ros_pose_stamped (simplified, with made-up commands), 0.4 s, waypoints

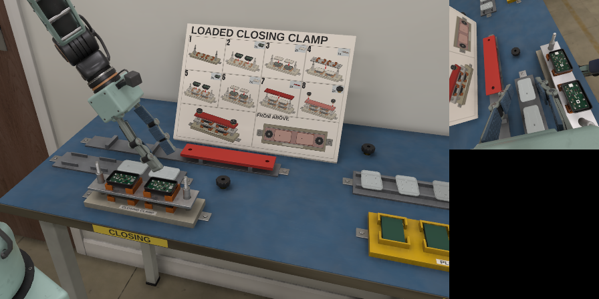R 462 94 67, 19 -53 -83, -94 -34 0, 58. Base. Camera -45 -455 549, 68 50 -54, 59 -81 0
pose: {position: {x: 0.4616, y: 0.0944, z: 0.0668}, orientation: {x: 0.783, y: -0.549, z: 0.240, w: 0.169}}
gripper: {position: 0.0584}
base: {forward: 0.0000, left: 0.0000, turn_left: 0.000}

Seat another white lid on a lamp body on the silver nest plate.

pose: {position: {x: 0.4623, y: 0.0940, z: 0.0406}, orientation: {x: 0.783, y: -0.550, z: 0.240, w: 0.167}}
base: {forward: 0.0001, left: -0.0001, turn_left: 0.000}
